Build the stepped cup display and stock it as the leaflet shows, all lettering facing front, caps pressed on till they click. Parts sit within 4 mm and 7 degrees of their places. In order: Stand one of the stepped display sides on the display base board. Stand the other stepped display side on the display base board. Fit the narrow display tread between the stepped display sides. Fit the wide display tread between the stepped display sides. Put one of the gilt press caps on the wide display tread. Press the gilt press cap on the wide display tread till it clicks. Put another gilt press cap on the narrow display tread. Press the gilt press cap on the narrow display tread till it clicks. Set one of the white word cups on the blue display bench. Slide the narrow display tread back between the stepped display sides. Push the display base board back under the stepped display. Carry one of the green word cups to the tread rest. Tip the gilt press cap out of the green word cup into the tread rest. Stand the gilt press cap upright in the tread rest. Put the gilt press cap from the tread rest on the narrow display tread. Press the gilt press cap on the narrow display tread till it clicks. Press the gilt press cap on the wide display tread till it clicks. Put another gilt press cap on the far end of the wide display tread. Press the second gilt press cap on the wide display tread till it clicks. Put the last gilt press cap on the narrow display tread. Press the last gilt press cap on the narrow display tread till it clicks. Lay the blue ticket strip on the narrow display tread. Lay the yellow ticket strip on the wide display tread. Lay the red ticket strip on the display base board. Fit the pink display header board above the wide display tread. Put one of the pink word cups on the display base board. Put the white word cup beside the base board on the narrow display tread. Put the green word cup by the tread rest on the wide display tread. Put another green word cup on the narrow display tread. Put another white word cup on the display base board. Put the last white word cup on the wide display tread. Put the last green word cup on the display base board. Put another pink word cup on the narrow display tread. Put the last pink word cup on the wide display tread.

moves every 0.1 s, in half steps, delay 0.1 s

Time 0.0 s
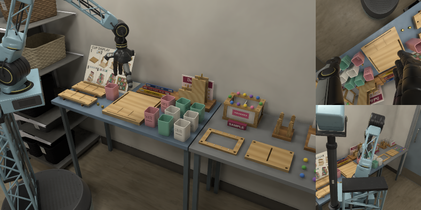C531 R448675617500600500460500592152t500408676i530590678m500590678r470590678e360538589

hold
B500500498
B500500492
B500500482
B500500473
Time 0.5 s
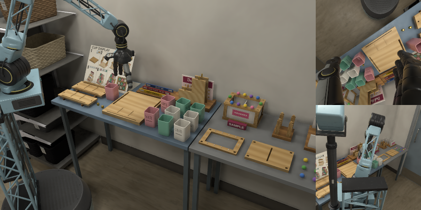C531 R448675614500600500462500592152t500408676i530590678m500590678r470590678e360538588

R499500496 B500500465
B500500457
B500500449
R502500498 B500500443
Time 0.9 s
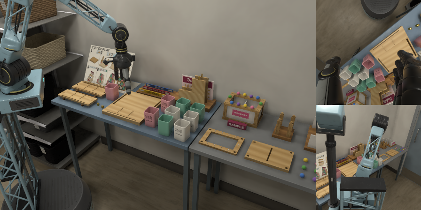C531 R450675593500600500474500597152t500408676i530590678m500590678r470590678e359538579

B500500437
B500500431
B500500427
B500500424
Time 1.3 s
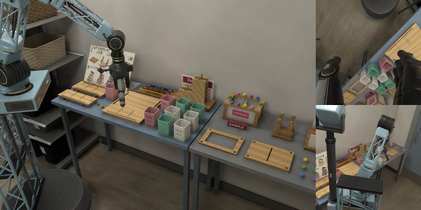C531 R449675566500600500491500600152t500408676i530590678m500590678r470590678e357538569

B500500421
B500500420
R498500498 B500500420
B500500420
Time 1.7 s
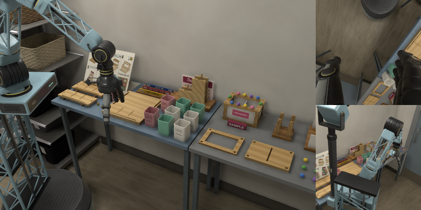C531 R437675527500600500517500599152t500408676i530590678m500590678r470590678e348538551

B500500421
B500500424
B500500429
B500500433
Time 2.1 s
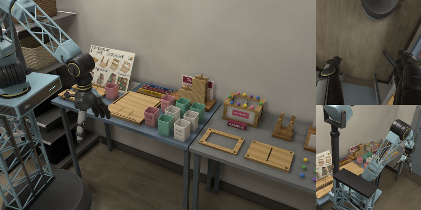C531 R419675496500600500538500592152t500408676i530590678m500590678r470590678e338538540

B500500438
R502498502 B500500445
B500500452
B500500459
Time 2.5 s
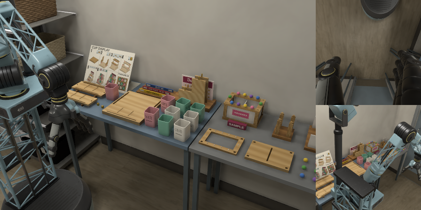C531 R404675478500600500551500586152t500408676i530590678m500590678r470590678e331538534

B500500467
B500500476
R500500502 B500500485
R503500504
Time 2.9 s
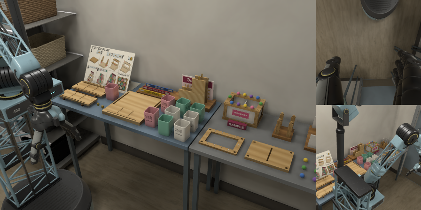C531 R394675469500600500559500581152t500408676i530590678m500590678r470590678e325538531

B505500499
B515500500
B526500500
B535500500
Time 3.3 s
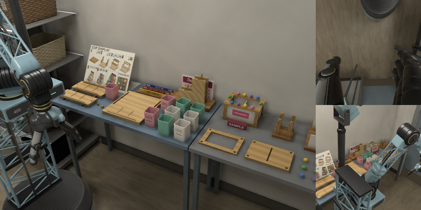C531 R396675466500600500559500581152t500408676i530590678m500590678r470590678e327538529

B544500500
B553500500
B560500500
B565500500
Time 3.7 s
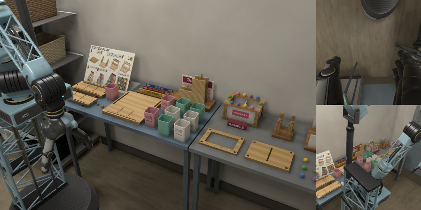C531 R412675454500600500559500580152t500408676i530590678m500590678r470590678e341538518

B568500499
B570500499
B571500499
B569500499
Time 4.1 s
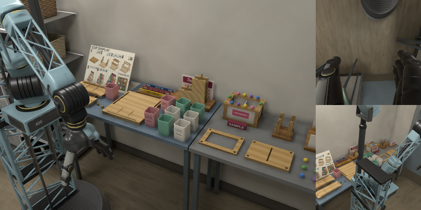C531 R435675437500600500559500580152t500408676i530590678m500590678r470590678e363538501

B566500499
B561500499
B554500499
B546500500
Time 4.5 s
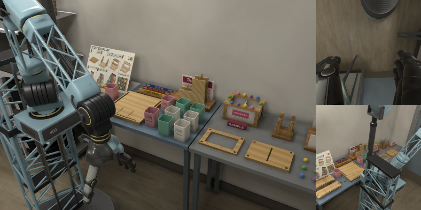C531 R456675420500600500560500580152t500408676i530590678m500590678r470590678e385538484

B537500500
B527500500
B516500500
hold
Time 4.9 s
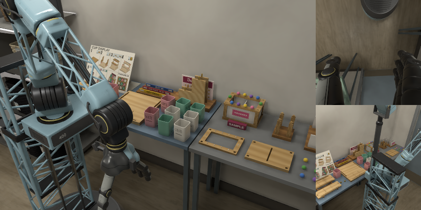C531 R467675412500600500560500580152t500408676i530590678m500590678r470590678e398538475

B501500505
B500500512
B500500521
B499500529
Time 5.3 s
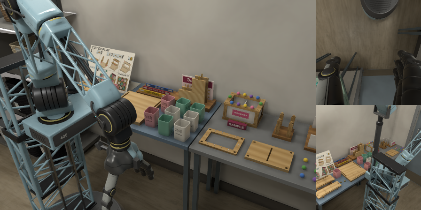C531 R470675414500600500558500581152t500408676i530590678m500590678r470590678e400538474

R500500502 B499500536
B500500543
R502500502 B500500550
B500500556
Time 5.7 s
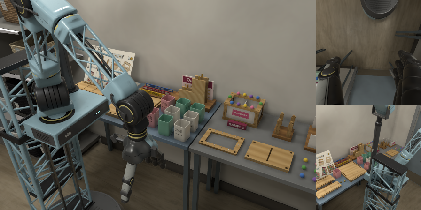C531 R483675426500600500549500587152t500408676i530590678m500590678r470590678e406538478

R500498502 B500500562
B500500567
B500500571
R500500502 B500500574
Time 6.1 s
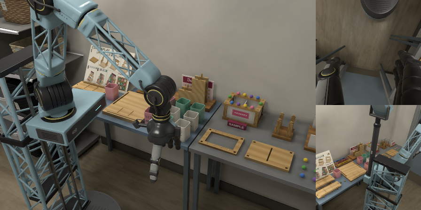C531 R501675450500600500532500595152t500408676i530590678m500590678r470590678e415538486

B500500578
B500500580
B500500581
B500500581
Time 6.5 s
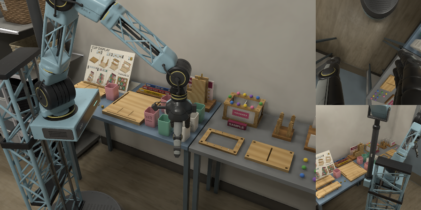C531 R517675483500600500509500600152t500408676i530590678m500590678r470590678e425538498

B500500581
B500500581
B500500579
B500500576
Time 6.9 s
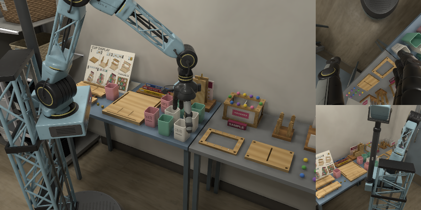C531 R525675519500600500486500599152t500408676i530590678m500590678r470590678e432538513

B500500572
B500500568
B500500563
R500500498 B500500558
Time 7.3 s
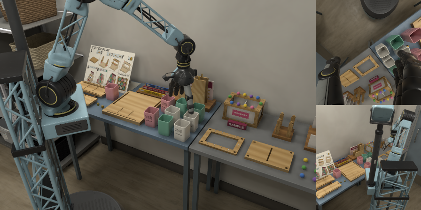C531 R524675556500600500464500593152t500408676i530590678m500590678r470590678e435538530

B500500552
B500500545
B500500538
B500500531
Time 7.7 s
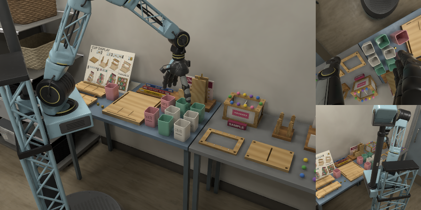C531 R520675575500600500452500588152t500408676i530590678m500590678r470590678e435538538

R502500498 B500500523
B500500515
R501500496
hold
